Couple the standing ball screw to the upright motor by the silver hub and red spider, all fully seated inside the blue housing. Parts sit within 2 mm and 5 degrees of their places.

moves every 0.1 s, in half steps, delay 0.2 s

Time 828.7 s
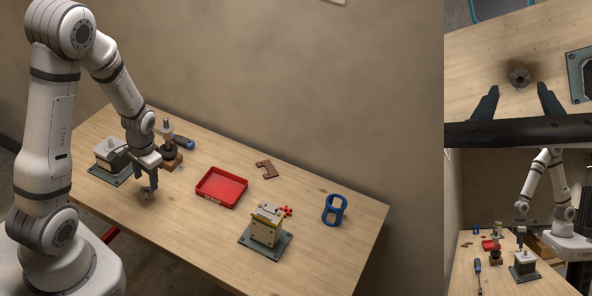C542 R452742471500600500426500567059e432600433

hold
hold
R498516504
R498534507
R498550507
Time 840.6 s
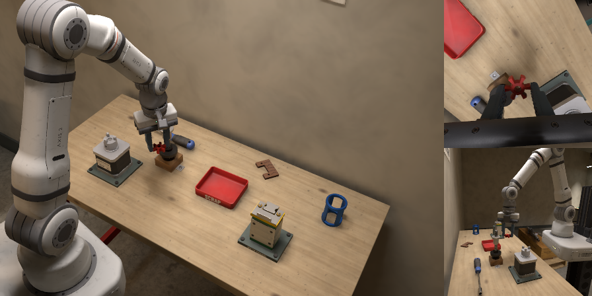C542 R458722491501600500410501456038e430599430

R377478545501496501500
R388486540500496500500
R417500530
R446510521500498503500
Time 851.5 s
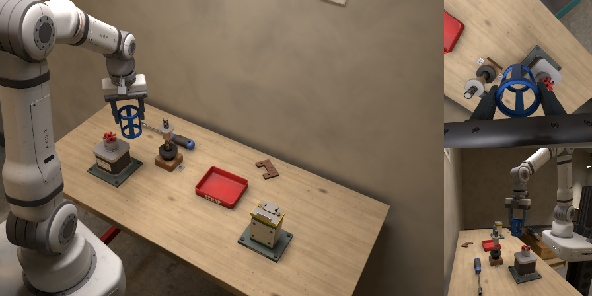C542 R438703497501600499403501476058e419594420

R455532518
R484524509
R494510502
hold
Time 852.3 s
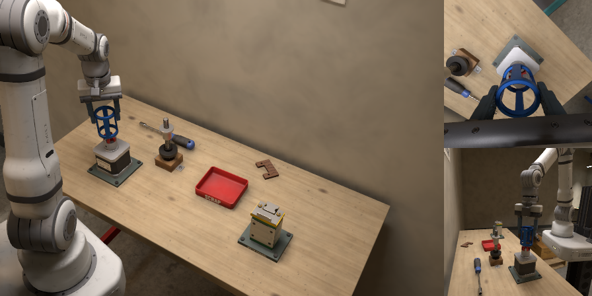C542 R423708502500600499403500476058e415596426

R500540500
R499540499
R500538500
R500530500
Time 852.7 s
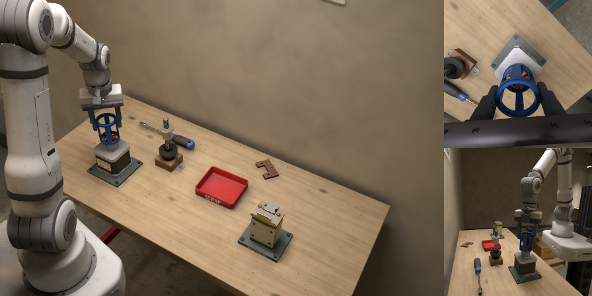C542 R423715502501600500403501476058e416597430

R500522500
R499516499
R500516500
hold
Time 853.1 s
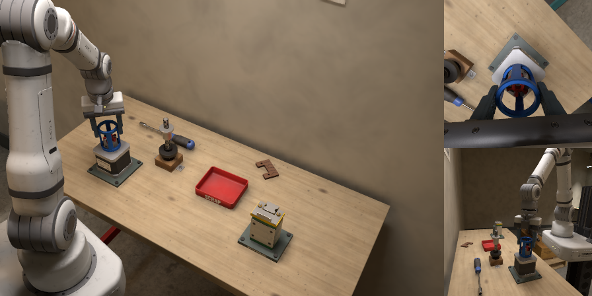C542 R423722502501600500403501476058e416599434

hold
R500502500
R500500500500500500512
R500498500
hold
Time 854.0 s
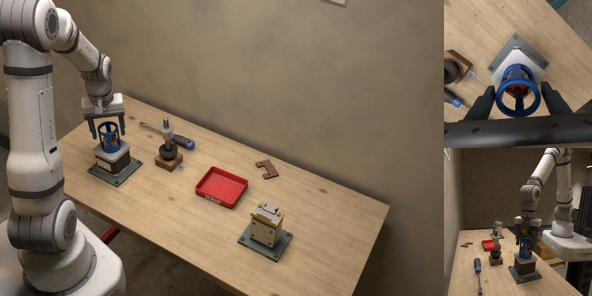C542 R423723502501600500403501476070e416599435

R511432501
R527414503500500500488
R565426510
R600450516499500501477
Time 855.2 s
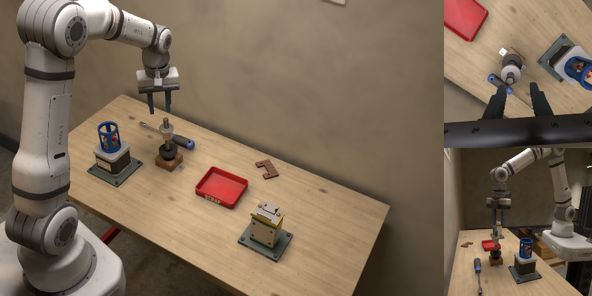C542 R463705508499600500403499476036e430600434

hold
hold
R499516499
R497530497500500497500
R497546497
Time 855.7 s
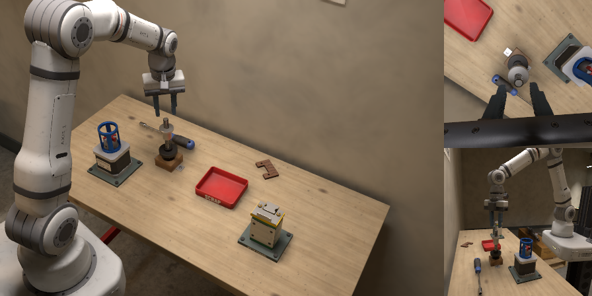C542 R465707508500600500403499476036e431601435

R499548499
R500542500
R500532500
R500516500
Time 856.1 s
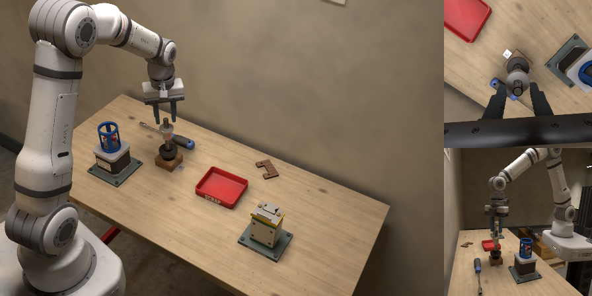C542 R465715508501600500403501476036e432603438

hold
R500500500
R500500500500500500464
hold
hold
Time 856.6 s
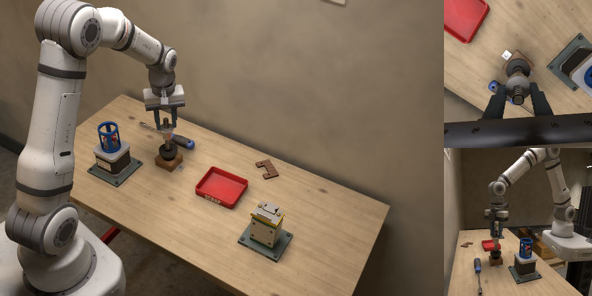C542 R465719508501600500403501476036e433604440

hold
hold
hold
hold
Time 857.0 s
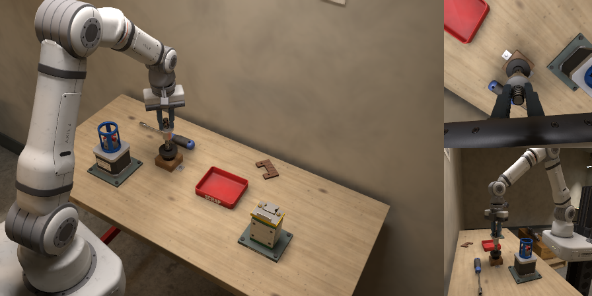C542 R465719508501600500403501476016e433604440

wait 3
R500484500
R500466500
R500442500
R497424500
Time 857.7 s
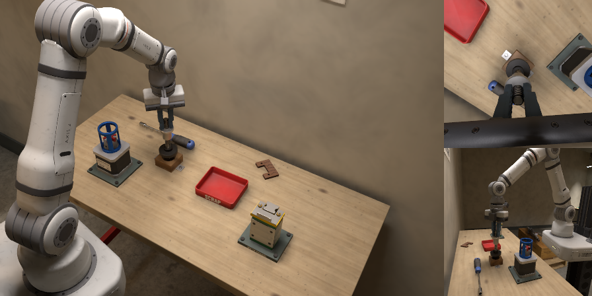C542 R465719508500600500403500476015e433604440

R494412500501502499500
R489402499501504499500
R469392495500510500500
R445386492500514500500
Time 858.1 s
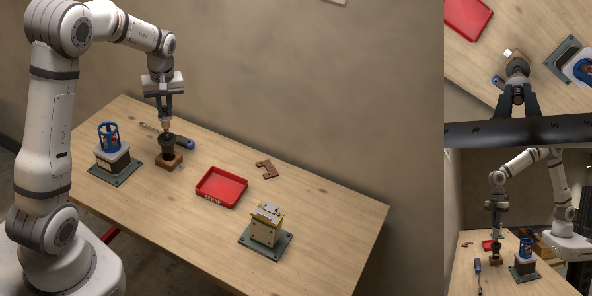C542 R465706508501600499403501476015e430600434

R417396488501522499500
R396412485503530500500
R382432481501534501500
R382448481500534500500
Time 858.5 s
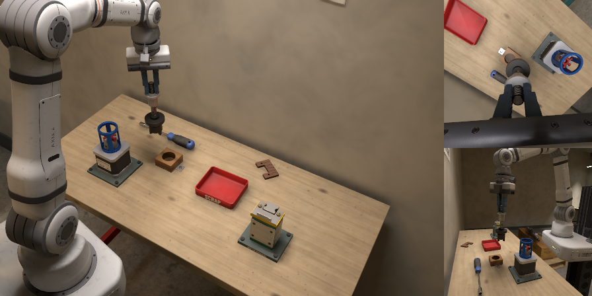C542 R455684506501600499401501486015e423596424

R393466482500532500500
R410478486501526501500
R438496491501518501500
R465508496500510500500
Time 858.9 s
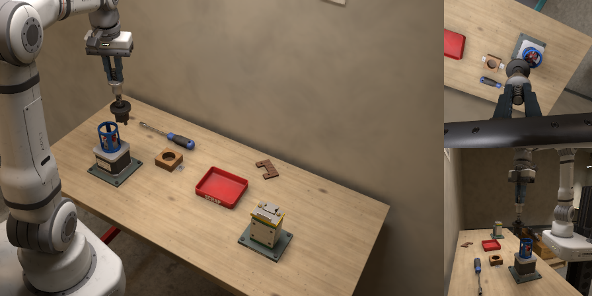C542 R431674503501600500400502510015e416593413

R485508498
R496502498499502501500
hold
hold
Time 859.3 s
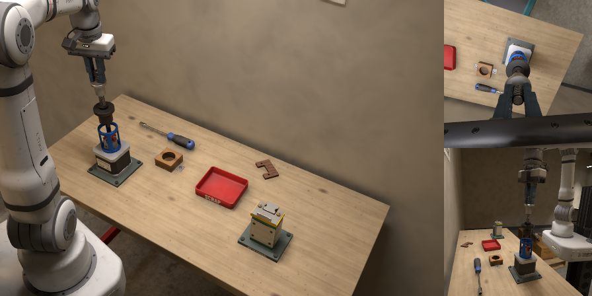C542 R422675501501600500402501518015e414592411

R501508501501502499500
R503520500500504500500
R501532499
R501536499
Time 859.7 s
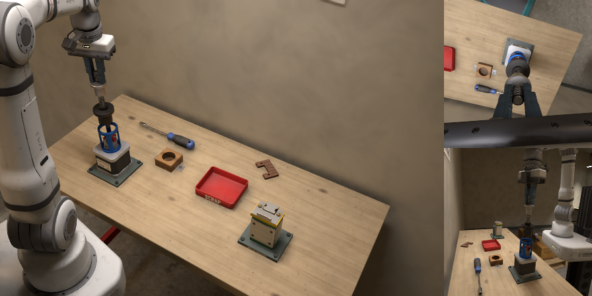C542 R422675501501600500402501519015e414592412

R499536499
R499530499
R499524499
R501518499
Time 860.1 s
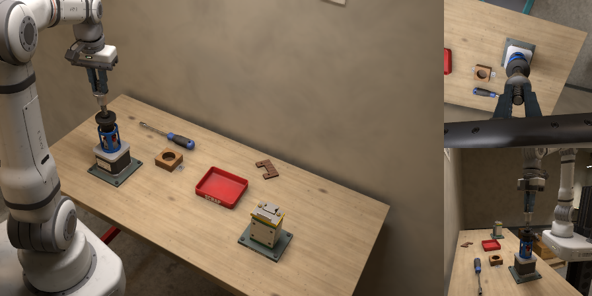C542 R423682502500600500402500521015e414593414

R501516499
R501524499
R501534499
R501542499
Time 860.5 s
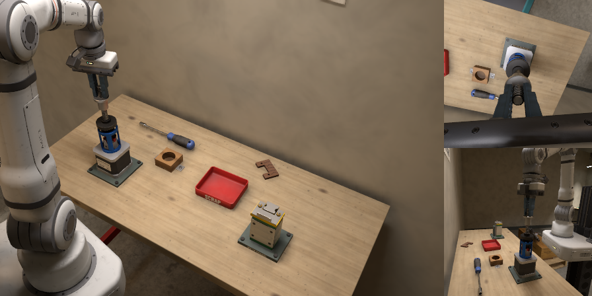C542 R423687502500600500402500521015e414593416

R500532500
R501496501
R500496503500500500500
hold
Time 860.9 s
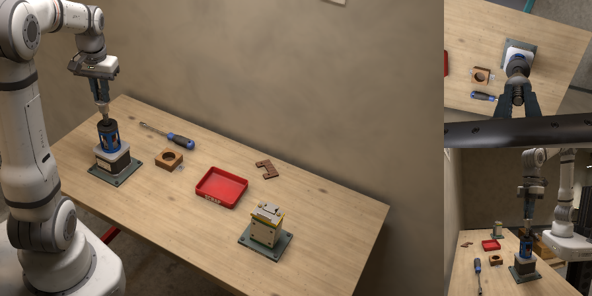C542 R423690501501600500402501521015e414593417

hold
R500496500
hold
hold
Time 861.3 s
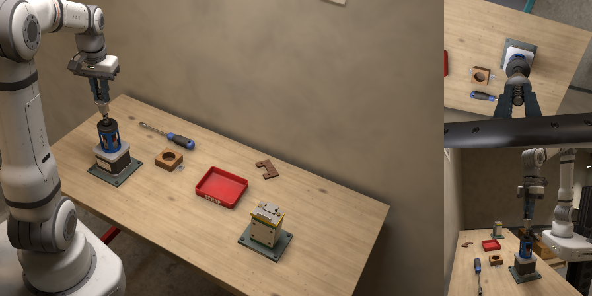C542 R423690502501600499402501521015e415593417

R500500500503500500513
hold
hold
R500500500
R500494500500500500511
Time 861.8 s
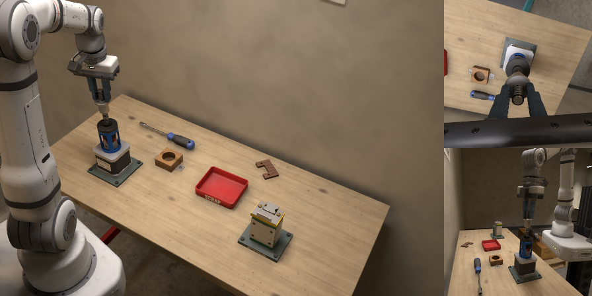C542 R423690502501600500402501521025e415593417

R499476499
R499454499500500500524
R500430497
R501416492500500500540
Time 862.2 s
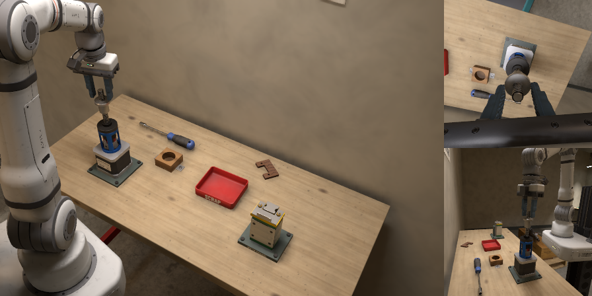C542 R423687502501600501402500521043e414593416

R498422467500500500537
R494442444500500500540
R494468439500500500535
R495486451
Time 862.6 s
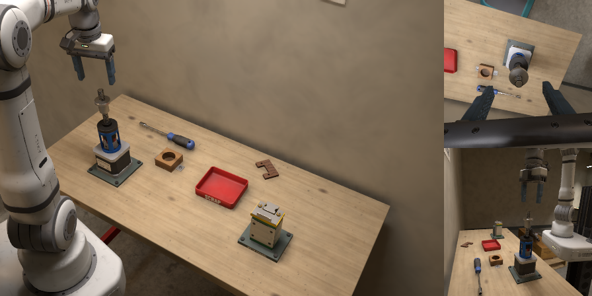C542 R423672498501600501402500521079e414592408

R497498473497500500500
hold
hold
hold
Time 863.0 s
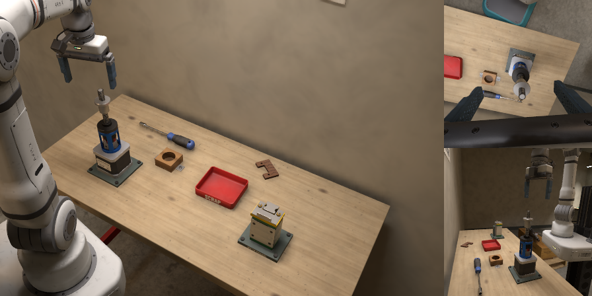C542 R422669489501600500402501521110e413591398

hold
hold
hold
hold
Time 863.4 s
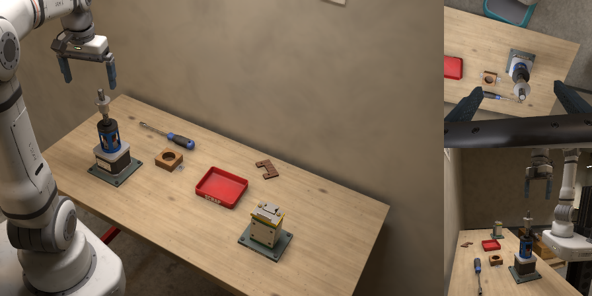C542 R422669489501600500402501521110e413591398

hold
hold
hold
hold
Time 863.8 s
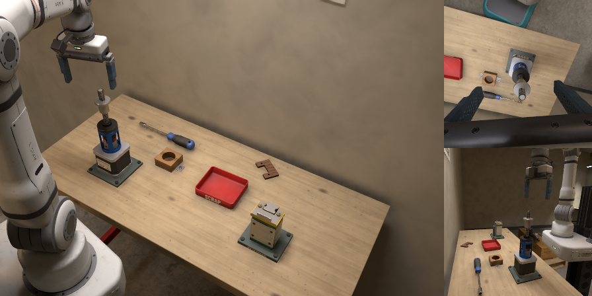C542 R422669489501600500402501521110e413591398

done
